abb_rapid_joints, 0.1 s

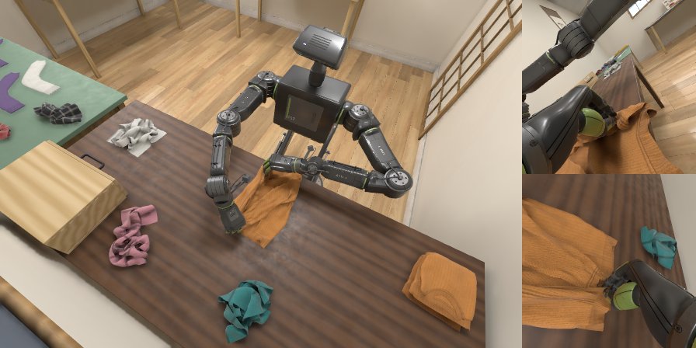R joints 92 3 -88 34 103 -74 -37, 630 -29 27, -11 -22 -97, 40 88 -24, 0, tips 16 48 121, 22 57 126, 3 54 125, -13 50 122, -27 51 109. L joints 85 47 -100 131 52 -16 27, 338 -38 34, 11 -49 -87, -18 85 -50, 0, tips 15 -41 124, 22 -53 126, 4 -49 125, -13 -48 122, -28 -49 109. Torso joints 244. Base. Camera 910 191 886, -51 -23 -83, -48 88 5
T_ROB_R: MoveAbsJ [91.6,3.4,-88.5,33.8,103.3,-73.5,-36.7], vmax, fine, tool0;
T_ROB_R: g_MoveTo 0.0;
T_ROB_R: Set_thumb [16.0,48.1,120.7];
T_ROB_R: Set_index [22.4,57.2,126.0];
T_ROB_R: Set_middle [3.4,53.7,124.5];
T_ROB_R: Set_ring [-12.6,49.7,121.7];
T_ROB_R: Set_little [-27.4,51.3,109.2];
T_ROB_L: MoveAbsJ [84.6,46.5,-100.3,131.0,52.1,-16.5,27.4], vmax, fine, tool0;
T_ROB_L: g_MoveTo 0.0;
T_ROB_L: Set_thumb [15.3,-40.7,123.8];
T_ROB_L: Set_index [21.7,-52.9,126.3];
T_ROB_L: Set_middle [3.8,-49.2,125.1];
T_ROB_L: Set_ring [-12.5,-47.6,121.8];
T_ROB_L: Set_little [-27.7,-49.2,109.2];
Set_torso [244.4];
Set_base [0.0,0.0,0.0];

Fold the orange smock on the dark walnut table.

T_ROB_R: g_MoveTo 2.6;
T_ROB_R: Set_thumb [15.0,30.1,123.7];
T_ROB_R: Set_index [21.4,66.2,125.0];
T_ROB_R: Set_middle [4.4,67.7,125.5];
T_ROB_R: Set_ring [-12.6,70.7,122.7];
T_ROB_R: Set_little [-28.4,70.3,110.2];
T_ROB_L: MoveAbsJ [84.6,46.6,-100.2,131.1,52.1,-16.5,27.4], vmax, fine, tool0;
T_ROB_L: Set_thumb [15.3,-30.7,122.8];
T_ROB_L: Set_index [20.7,-64.9,125.3];
T_ROB_L: Set_middle [3.8,-68.2,126.1];
T_ROB_L: Set_ring [-13.5,-68.6,121.8];
T_ROB_L: Set_little [-29.7,-69.2,110.2];
Set_base [0.1,0.0,0.0];
